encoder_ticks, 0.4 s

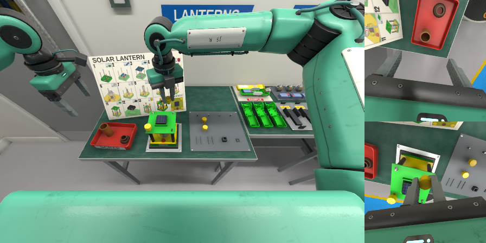R joints 109 12 -95 99 -71 87 -119, 494 57 192, -1 0 -100, 42 -91 0, 23. L joints 102 73 -81 122 104 -105 -38, 446 361 216, 1 0 -100, -100 -1 -1, 90. Torso joints 529. Base. Head 0 52. Camera 130 2 513, 61 0 -79, 0 -100 0
3290,2181,970,3169,1239,3033,694,23,3214,2874,1126,3436,3230,851,1616,90,529,0,0,2048,2049,2638

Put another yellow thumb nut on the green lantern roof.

3249,2083,1019,3107,1202,3066,278,0,3214,2874,1126,3436,3230,851,1617,90,530,0,0,2048,2049,2638
